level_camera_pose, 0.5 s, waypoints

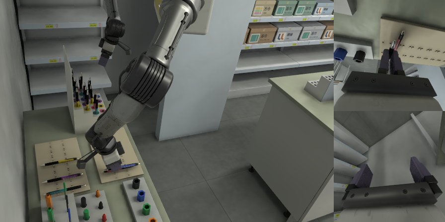R -229 728 1388, -31 95 0, -1 0 -100, 94. L -84 817 752, 28 95 12, -38 -1 93, 8. Base. Camera 871, 7 59 80, 99 -12 0
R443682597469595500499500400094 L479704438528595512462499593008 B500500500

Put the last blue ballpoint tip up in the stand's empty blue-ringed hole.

L474692478477597505479490597000
